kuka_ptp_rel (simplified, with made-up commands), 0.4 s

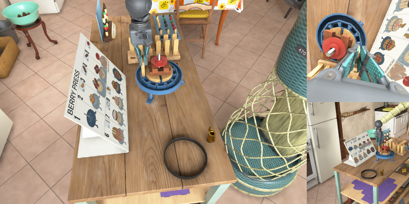R joints 132 37 36 104 -61 -61 -34, 738 -250 182, -1 0 -100, 98 -21 -1, 8. Torso joints 645. Base. Camera 908 414 726, -19 -61 -77, -95 32 -1

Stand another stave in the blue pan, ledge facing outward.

PTP_REL {A1 -0.58, A2 -0.15, A3 -0.38, A4 0.00, A5 -0.37, A6 0.81, A7 0.10}
GRIP(0.0)
